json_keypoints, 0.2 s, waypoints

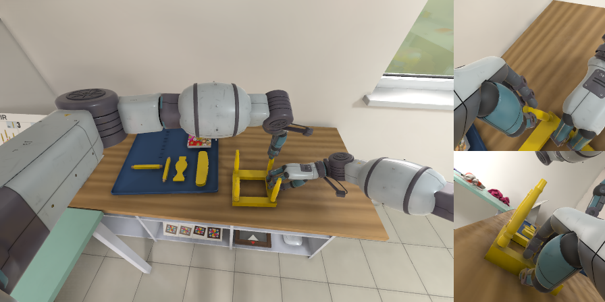R 632 -140 35, -2 57 -82, -5 82 57, 18, tips 21 38 153, 30 77 154, 6 77 154. L 699 -116 154, -16 8 -98, -94 29 17, 2, tips 21 -48 152, 33 -74 154, 9 -67 152. Base. Head 6 46. Camera 183 9 685, 69 7 -72, 10 -99 0
{"right": {"points": [634.3, -208.6, 133.9, 632.8, -155.9, 24.4, 631.1, -124.5, 46.2], "thumb": [21.4, 38.5, 153.0], "index": [30.0, 77.2, 154.3], "middle": [5.9, 76.9, 154.2]}, "left": {"points": [717.9, -124.9, 272.2, 688.6, -112.6, 156.0, 709.1, -118.9, 152.2], "thumb": [20.6, -48.2, 151.9], "index": [33.3, -74.0, 153.6], "middle": [8.5, -67.0, 152.0]}, "base": [0.0, 0.0, 0.000], "head": [0.105, 0.803]}

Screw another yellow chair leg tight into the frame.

{"right": {"points": [634.4, -208.7, 127.4, 631.5, -151.1, 21.5, 630.6, -131.9, 34.5], "thumb": [21.1, 38.6, 153.4], "index": [30.0, 77.3, 154.3], "middle": [6.2, 68.7, 151.6]}, "left": {"points": [716.7, -128.7, 270.3, 693.9, -108.5, 153.8, 708.9, -121.2, 150.4], "thumb": [22.5, -61.3, 148.0], "index": [32.1, -67.9, 151.7], "middle": [8.2, -64.4, 150.9]}}
